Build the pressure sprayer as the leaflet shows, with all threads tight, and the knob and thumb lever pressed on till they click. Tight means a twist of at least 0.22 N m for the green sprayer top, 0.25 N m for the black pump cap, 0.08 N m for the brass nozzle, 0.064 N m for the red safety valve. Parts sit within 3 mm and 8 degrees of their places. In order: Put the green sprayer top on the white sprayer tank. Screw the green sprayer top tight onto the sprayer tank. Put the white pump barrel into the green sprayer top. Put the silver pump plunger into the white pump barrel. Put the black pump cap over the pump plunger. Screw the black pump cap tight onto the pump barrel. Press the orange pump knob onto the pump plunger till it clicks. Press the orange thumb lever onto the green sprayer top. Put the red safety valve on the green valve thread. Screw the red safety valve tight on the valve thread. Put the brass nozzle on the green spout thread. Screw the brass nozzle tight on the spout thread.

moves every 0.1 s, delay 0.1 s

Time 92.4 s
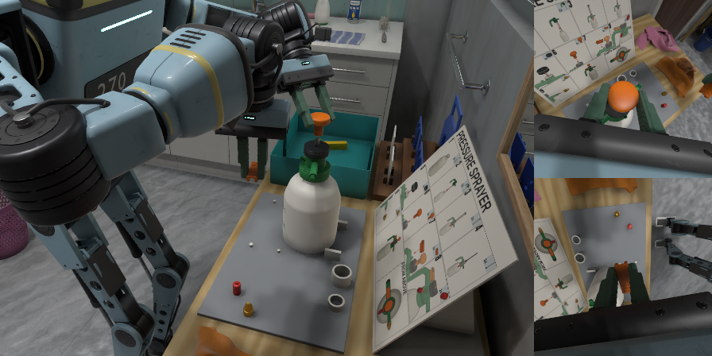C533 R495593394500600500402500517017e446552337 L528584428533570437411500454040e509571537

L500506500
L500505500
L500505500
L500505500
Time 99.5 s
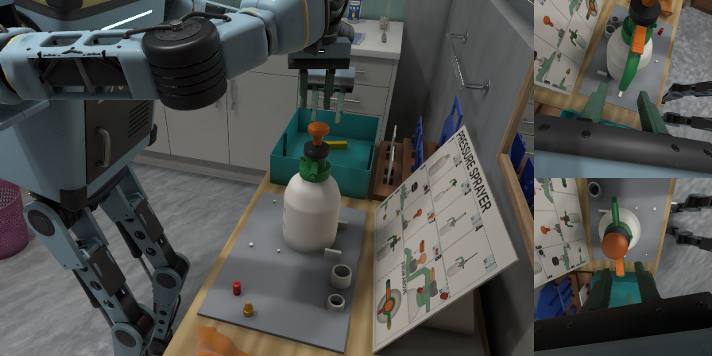C533 R524579436501600498400501500034e474541383 L535601463488576436402501519045e499573562

R468474461500475501500e478472453 L493501487
R464483457500475501500e473481449
R462490454500475502500e470493449
R462497452500476502500e467497451
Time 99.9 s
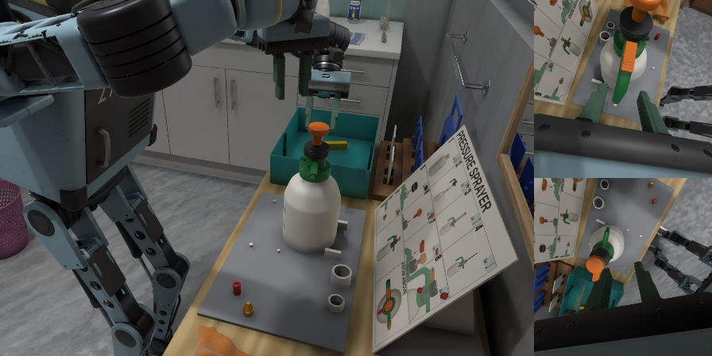C533 R510568419501600498407501463034e465529363 L532601457488576436402501520045e501574558

R462502451500476501500e461497451
R465510457500477501500e463504457 L500500500
R470518464500477501500e468513465
R478534474500476502500e476524473
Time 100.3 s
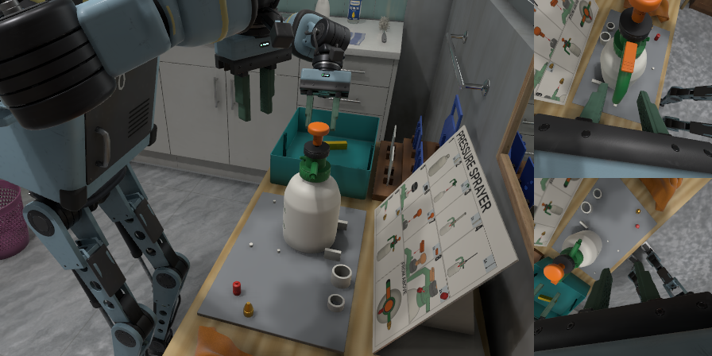C533 R494571400501600499426500433034e449528343 L532601457488576436402501520045e501574558

R487545483500476501500e484527482
R492556490500477501500e489529488
R495560493500477501500e493530492
R497561495500477500500e494534494
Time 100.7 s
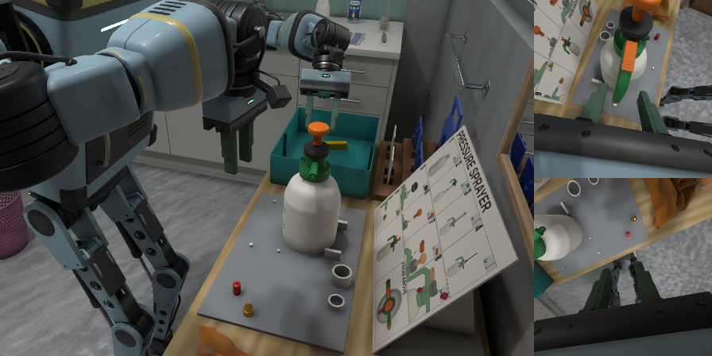C533 R488591393500600499454499411034e441540334 L532601457488576436402501520045e501574558

R497563496500477500500
R497560496500478500500
R497557496500479500500
R497553496500480500500
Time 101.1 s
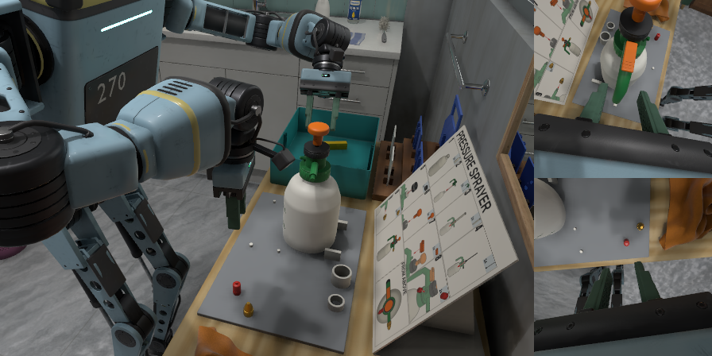C533 R487615391499600500483499401034e439554332 L532601457488576436402501520045e501574558

R497548496500482500500
R498544497501484499500
R498541497501485499500
R498530498500489500500
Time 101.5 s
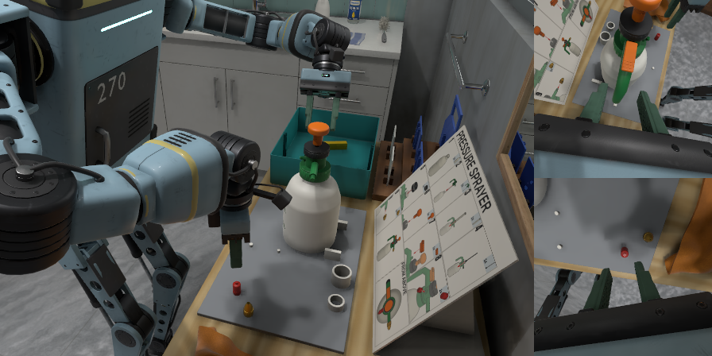C533 R486638390499600500513501401034e437564333 L532601457488576436402501520045e501574558

R499513499500495500500
hold
hold
R501502500 L500502498
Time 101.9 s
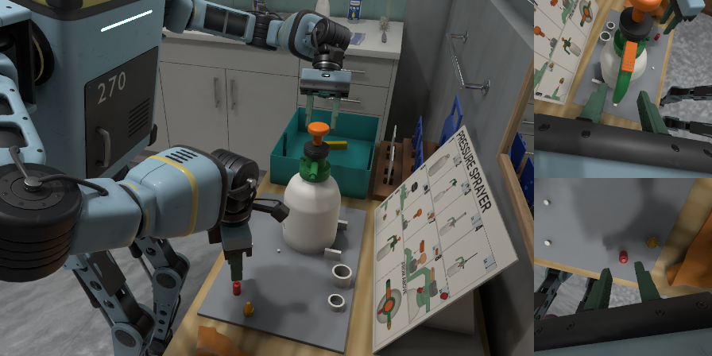C533 R485644389499600501521501402034e437567333 L532601457488576436402501520045e501574558

R502514500 L499511490
R502526499500500499500e503509505 L497519482500499500500
R500529499 L496521481
R501522499 L497517485
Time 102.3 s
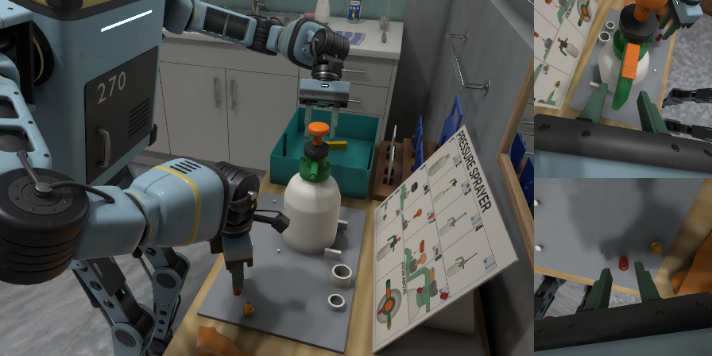C533 R486651389500600500521500402034e438570335 L531607452488576436402500519045e501576555

R500513500 L498511492
R500504500
hold
R500500501500500500466 L500500500500500500464
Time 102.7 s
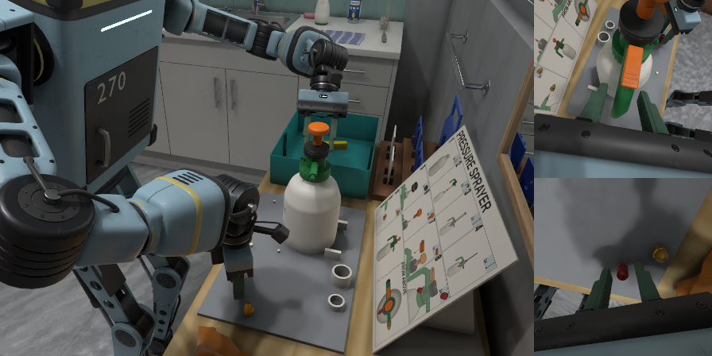C533 R486656389500600501521500402034e438573336 L531610449488576436402501519045e501578552

hold
R500500500
hold
hold
